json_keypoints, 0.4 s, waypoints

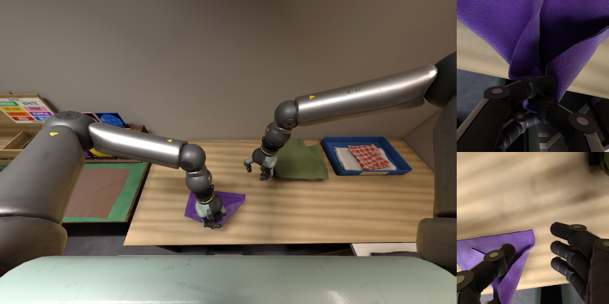R 465 -121 920, 0 13 -99, -26 -96 -13, 40, tips 0 -29 145, 23 28 147, 0 28 147, -23 28 147. L 281 49 865, -25 -16 -95, 26 -96 9, 0, tips 0 3 144, 23 13 140, 0 -15 149, -23 6 141. Base. Head 0 52. Camera 130 0 1490, 61 0 -79, 0 -100 0
{"right": {"points": [465.5, -136.9, 1039.3, 472.7, -92.1, 924.2, 457.3, -149.3, 916.5], "thumb": [0.0, -29.5, 144.7], "index": [23.0, 28.3, 146.7], "middle": [0.0, 28.0, 146.7], "ring": [-23.0, 28.1, 146.5]}, "left": {"points": [311.4, 68.3, 979.4, 283.5, 39.6, 865.8, 278.3, 59.0, 864.0], "thumb": [0.0, 3.1, 143.8], "index": [23.0, 13.2, 139.6], "middle": [0.0, -14.8, 148.8], "ring": [-23.0, 6.4, 141.5]}, "base": [0.0, 0.0, 0.000], "head": [0.001, 0.908]}

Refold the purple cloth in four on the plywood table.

{"right": {"points": [501.2, -172.8, 1048.2, 521.3, -134.4, 932.4, 481.7, -178.2, 926.2], "thumb": [0.0, -29.2, 144.7], "index": [23.0, 28.1, 146.7], "middle": [0.0, 28.6, 146.6], "ring": [-23.0, 27.9, 146.5]}, "left": {"points": [296.7, 8.0, 955.1, 273.3, -24.4, 841.5, 263.6, -7.0, 840.3], "thumb": [0.0, -19.7, 128.6], "index": [23.0, 13.8, 139.5], "middle": [0.0, 8.2, 139.7], "ring": [-23.0, 8.4, 140.0]}, "base": [-0.1, 0.2, 0.000]}
